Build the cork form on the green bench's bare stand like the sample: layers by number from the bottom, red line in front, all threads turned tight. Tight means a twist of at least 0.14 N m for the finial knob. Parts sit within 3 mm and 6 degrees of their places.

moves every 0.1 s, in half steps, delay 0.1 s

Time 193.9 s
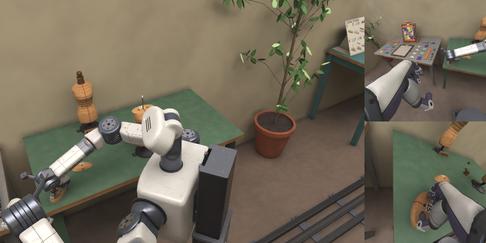C536 R361767488483599502508500600030t516516608i516578609m506543574r490540565l479539559e426700515 L402676386514591540594500465034t515487611i515419612m506456574r490459566l479461559e474669309

R500496500t500503500i501497499m500500497
R500486500m500500497r500500497l501501497
R500468500t500504499i500496498m500500497r500500497e500498510
R502448499i500496499m500500497l500500498
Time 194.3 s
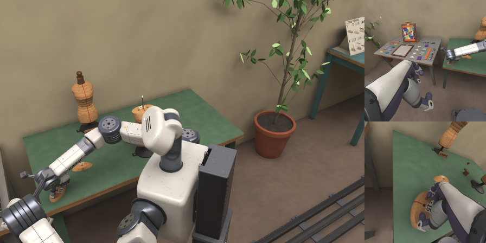C536 R361764488483599502508500600029t516516609i516578608m506543570r490540561l479540555e426699516 L402676386514591540594500465034t515487611i515419612m506456574r490459566l479461559e474670309

R509426495500498500500t500505499i500495499m500500497r500500497l500500498e504462512
R517404489500494500500m500500497l500500498e507442515
R523392484500492500500m500500497r500501497l500501498e510428513
R526390485500492500500m500500497e515412506
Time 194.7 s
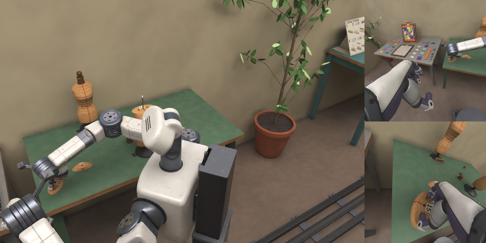C536 R364747486483598501505500600029t515516608i516578608m506543566r490540558l479540553e428690519 L402676386514591540594500465034t515487611i515419612m506456574r490459566l479461559e474669309

R528388483500494500500e522390495
R528388483500494500500t501505499m500501498r499501499l500501499e530380486
R529386482500492500500e535386483
R528386483499492498500e541396481
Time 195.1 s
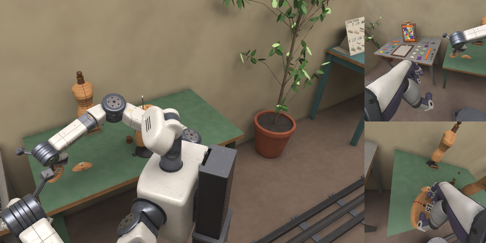C536 R369724483482598500500500600030t516516608i516578609m506544563r490541557l478541552e433667517 L402676386514591540594500465034t515487611i515419612m506456574r490459566l479461559e474669309

R528388483500492497500m500501499r500501499e540412483
R525388483500492500500e544418478
R525388483500492500500e545424477
R528388483500492500500e550426473
